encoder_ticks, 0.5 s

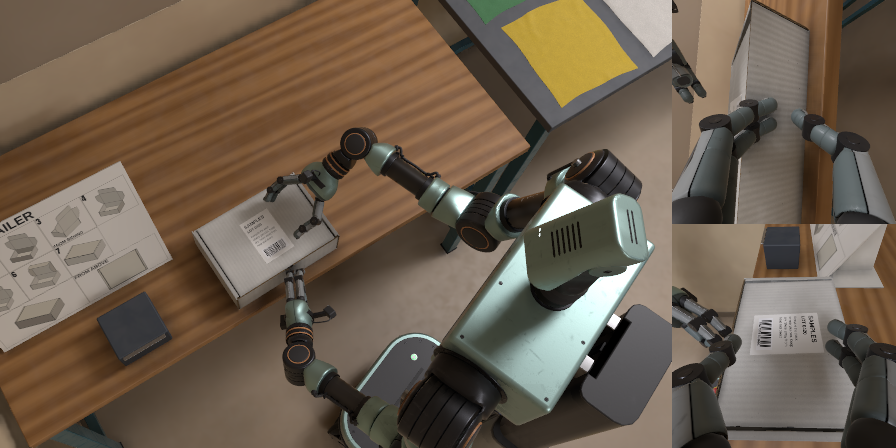R joints 17 -5 74 49 -76 10, 566 -15 950, 23 79 -57, 96 -27 2, 89, tips 0 -54 146, 12 52 147, -12 52 147. L joints -11 -2 81 74 -47 -80, 465 61 852, 58 -71 -40, -45 13 -88, 14, tips 0 16 145, 12 -15 147, -12 -15 147. Torso joints 851. Base. Camera 160 475 2476, 18 -33 -93, -79 -61 6
2246,1992,2892,2608,1178,2165,89,0,-54,146,12,52,147,-12,52,147,1928,2030,2972,2885,1513,1142,14,0,16,145,12,-15,147,-12,-15,147,851,0,0,2048

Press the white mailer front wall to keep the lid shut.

2215,2018,3040,2558,1063,2224,90,0,-55,146,12,53,147,-12,53,147,1947,2026,2956,2876,1513,1148,15,0,17,145,12,-14,147,-12,-17,147,851,0,0,2048
